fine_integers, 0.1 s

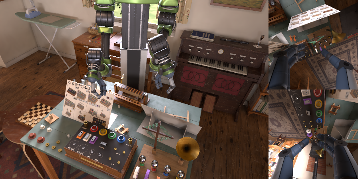R 607 -221 430, 38 29 -88, -86 46 -22, 21, tips 0 -20 146, 12 19 147, -12 19 147. L 678 125 538, 3 5 -100, 80 60 5, 44, tips 0 31 145, 12 -31 147, -12 -30 147. Base. Camera 1404 -78 1133, -77 5 -64, 4 100 3
60683,-22147,43025,-14180,22305,522,2128,0,-1977,14593,1151,1865,14718,-1152,1857,14668,67820,12530,53831,14054,28079,906,4423,0,3100,14530,1151,-3058,14683,-1152,-3009,14676,0,0,0

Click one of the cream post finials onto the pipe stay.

60504,-23296,41861,-13891,22717,394,2104,0,-1984,14590,1151,1876,14713,-1151,1799,14667,67812,12497,53830,14053,28077,895,4415,0,3061,14530,1152,-3008,14613,-1152,-3030,14699,-3,-5,-3
